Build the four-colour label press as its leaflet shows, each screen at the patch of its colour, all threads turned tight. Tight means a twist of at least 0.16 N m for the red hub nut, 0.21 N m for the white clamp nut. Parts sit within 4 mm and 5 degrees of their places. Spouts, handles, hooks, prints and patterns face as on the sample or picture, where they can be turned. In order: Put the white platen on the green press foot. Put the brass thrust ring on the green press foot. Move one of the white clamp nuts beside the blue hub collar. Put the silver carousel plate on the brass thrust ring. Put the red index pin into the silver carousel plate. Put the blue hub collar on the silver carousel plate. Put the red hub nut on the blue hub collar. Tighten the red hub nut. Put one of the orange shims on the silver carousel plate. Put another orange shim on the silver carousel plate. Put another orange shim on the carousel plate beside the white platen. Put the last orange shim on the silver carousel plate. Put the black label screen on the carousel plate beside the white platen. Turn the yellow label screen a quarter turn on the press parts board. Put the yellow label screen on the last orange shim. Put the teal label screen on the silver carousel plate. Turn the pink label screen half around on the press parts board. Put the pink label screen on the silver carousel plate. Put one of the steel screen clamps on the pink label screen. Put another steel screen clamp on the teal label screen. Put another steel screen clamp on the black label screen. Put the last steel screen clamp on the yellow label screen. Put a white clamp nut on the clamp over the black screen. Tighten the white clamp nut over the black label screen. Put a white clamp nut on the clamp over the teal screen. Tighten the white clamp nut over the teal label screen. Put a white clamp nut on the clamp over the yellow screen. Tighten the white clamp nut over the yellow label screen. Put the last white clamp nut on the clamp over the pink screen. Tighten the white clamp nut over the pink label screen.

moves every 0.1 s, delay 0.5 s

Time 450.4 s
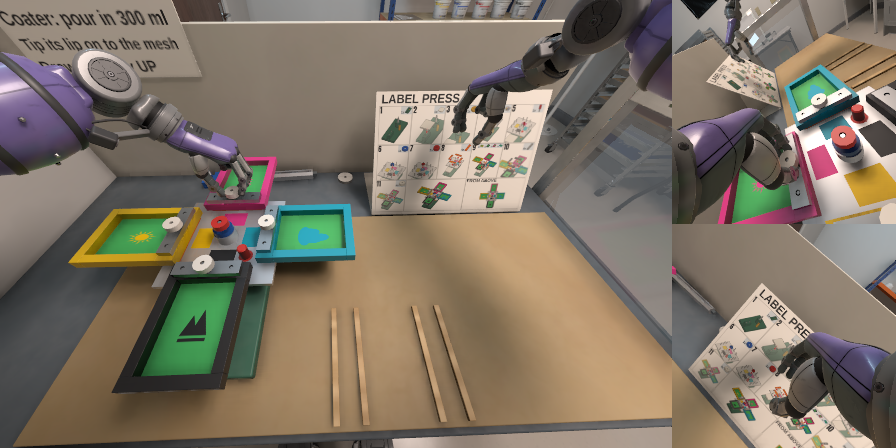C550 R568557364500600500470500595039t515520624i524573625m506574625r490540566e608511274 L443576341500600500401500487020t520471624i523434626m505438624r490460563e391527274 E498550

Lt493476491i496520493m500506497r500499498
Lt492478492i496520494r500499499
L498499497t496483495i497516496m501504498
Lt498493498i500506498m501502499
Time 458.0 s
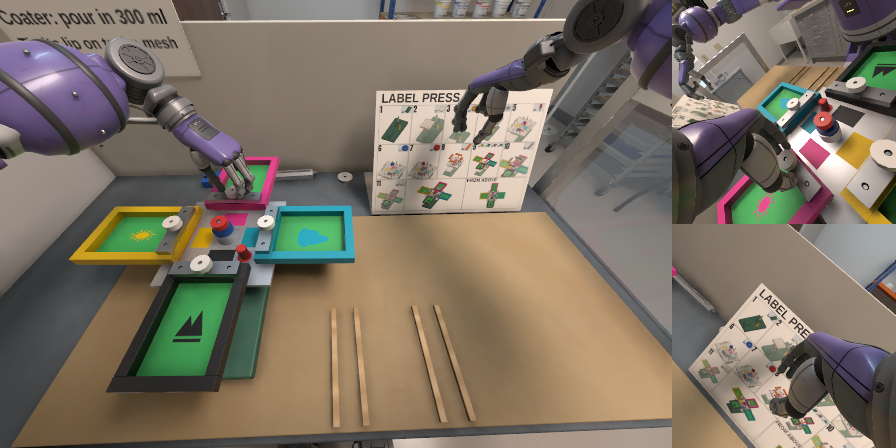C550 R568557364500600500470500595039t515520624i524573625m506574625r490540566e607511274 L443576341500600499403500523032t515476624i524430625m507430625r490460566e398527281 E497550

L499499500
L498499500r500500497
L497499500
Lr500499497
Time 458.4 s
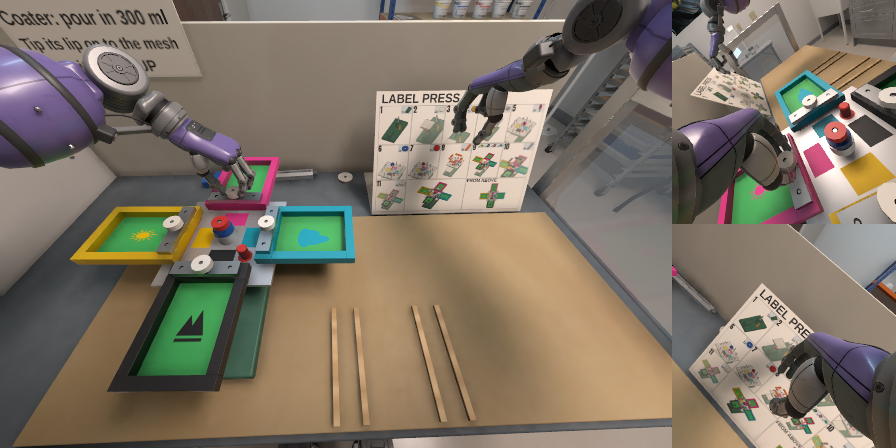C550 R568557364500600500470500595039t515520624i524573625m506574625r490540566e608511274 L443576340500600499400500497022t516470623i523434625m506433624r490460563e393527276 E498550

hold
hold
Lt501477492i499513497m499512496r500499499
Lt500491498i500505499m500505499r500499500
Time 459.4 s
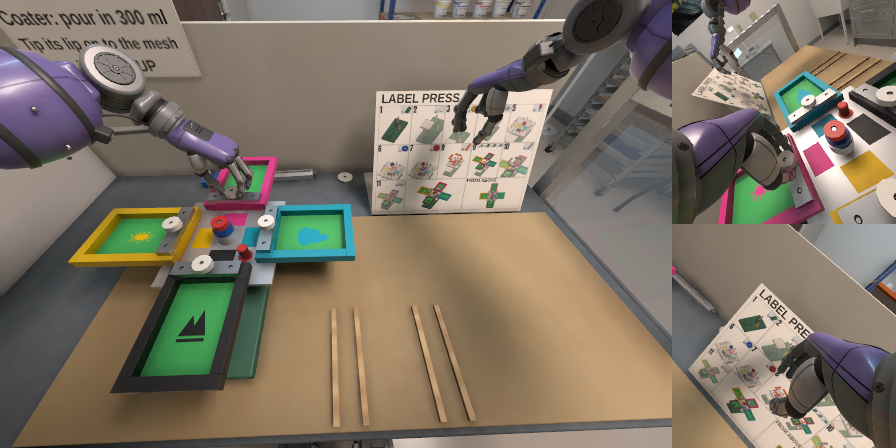C550 R568557364500600500470500595039t515520624i524573625m506574625r490540566e608511274 L442576340500600499400500497022t516470623i524433625m506432625r490458557e392527275 E497550

Lt499505501m500498500r500501506
L500500500t499503501i501500500r500501505
Lr500500504
hold
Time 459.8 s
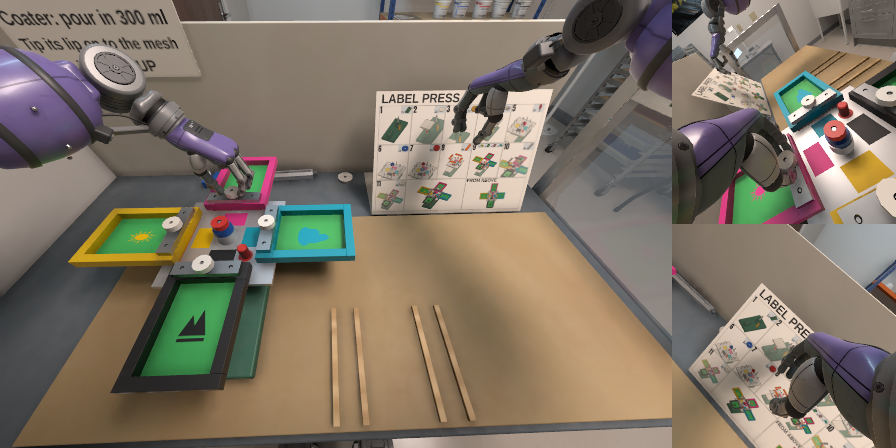C550 R568557364500600500470500595039t515520624i524573625m506574625r490540566e608511274 L442576340500600499400500497027t516472623i523430625m506430625r490459558e392527275 E497550

hold
L500490500
L499480499500498500500t500503500i500497501m500497501
L496476496500489500500
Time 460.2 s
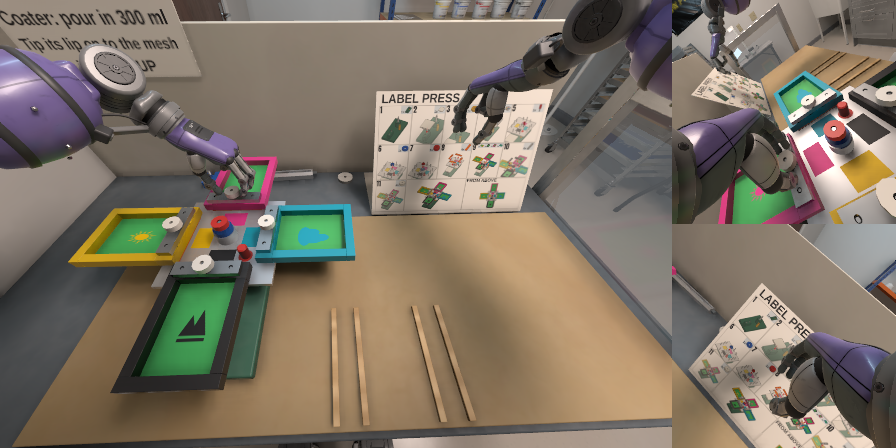C550 R568557364500600500470500595039t515520624i524573625m506574625r490540566e608511274 L442576340500600499400500497037t515478624i523426625m506426625r490460564e392527276 E497550

L491478493500479500500t500503500m500498500e482488477
L484479489500471500500e476487467
L481482486500467500500
L480485484500465500500
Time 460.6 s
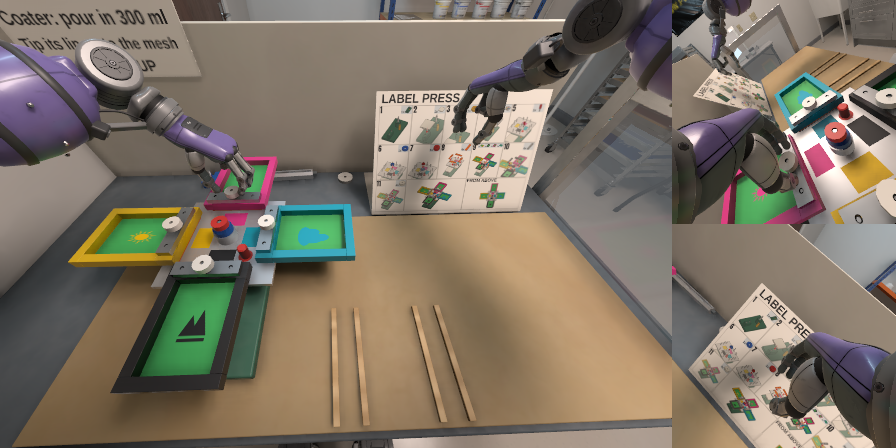C550 R568557364500600500470500595039t515520624i524573625m506574625r490540566e608511274 L442573340500600499400500497038t515479624i524427625m506426625r490460566e392526275 E498550

L480486484500464500500
L479488484500464500500
L478489484500464500500
L478491484500465500500
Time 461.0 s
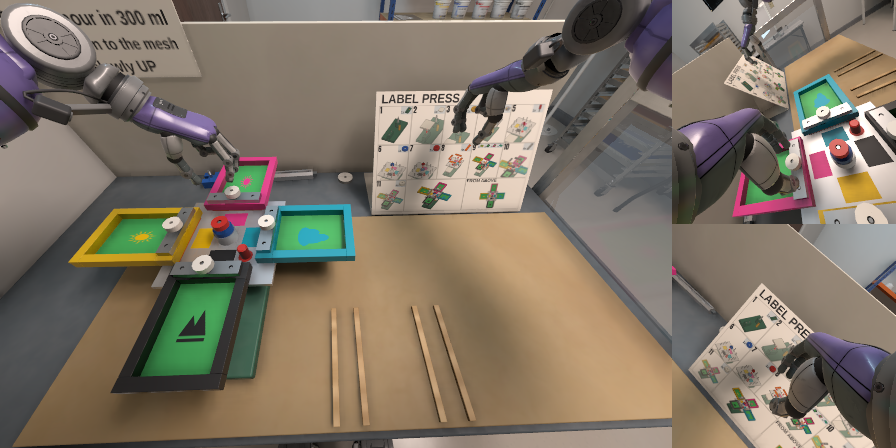C550 R568557364500600500470500595039t515520624i524573625m506574625r490540566e608511274 L438564337500600499406500465043t515482624i524424626m506424625r490460566e386522267 E497550

L479493484500468500500
L483497487499474500500
L489501491499482500500
L495502496500490500500
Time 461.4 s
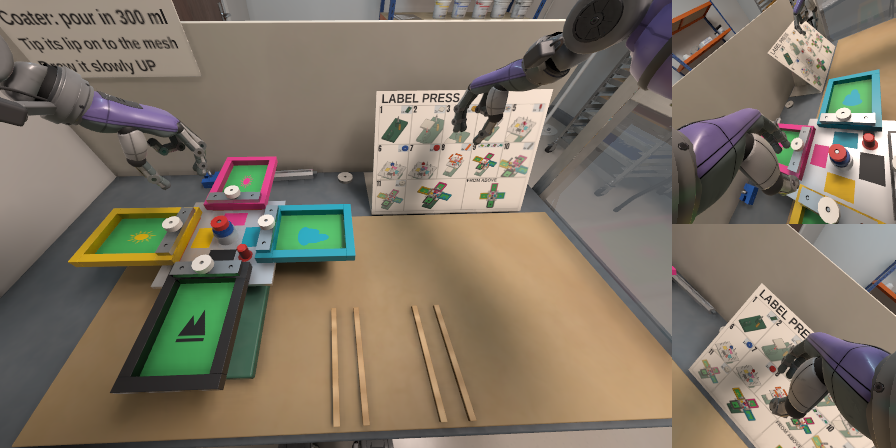C550 R568557364500600500470500595039t515520624i524573625m506574625r490540566e608511274 L429559330500600500436500423043t515483624i524424626m506424625r490460566e377520251 E497550

hold
hold
hold
hold
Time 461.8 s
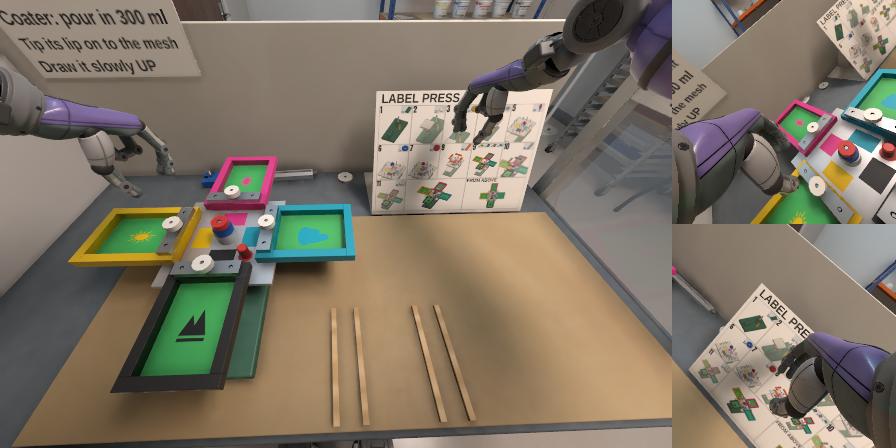C550 R568557364500600500470500595039t515520624i524573625m506574625r490540566e608511274 L421556324500600500473500404043t515483624i524424626m506424625r490460566e374521240 E497550

hold
hold
hold
hold
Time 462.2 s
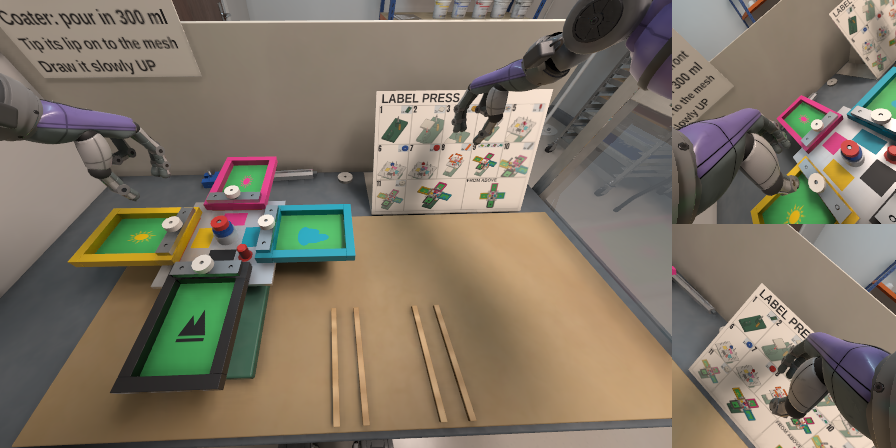C550 R568557364500600500470500595039t515520624i524573625m506574625r490540566e608511274 L420557324500600500479500402043t515483624i524424626m506424625r490460566e374522238 E497550

hold
hold
hold
hold
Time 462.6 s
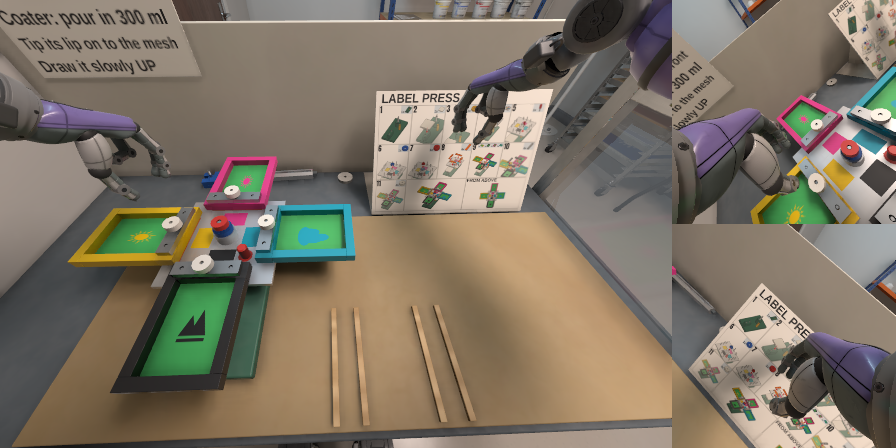C550 R568557364500600500470500595039t515520624i524573625m506574625r490540566e608511274 L420557324500600500479500402043t515483624i524424626m506424625r490460566e374522238 E497550

hold
hold
hold
hold
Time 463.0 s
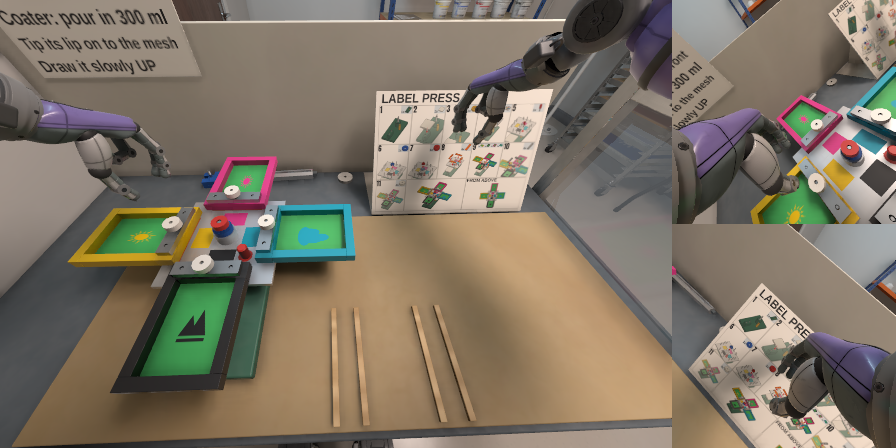C550 R568557364500600500470500595039t515520624i524573625m506574625r490540566e608511274 L420557324500600500479500402043t515483624i524424626m506424625r490460566e374522238 E497550

done
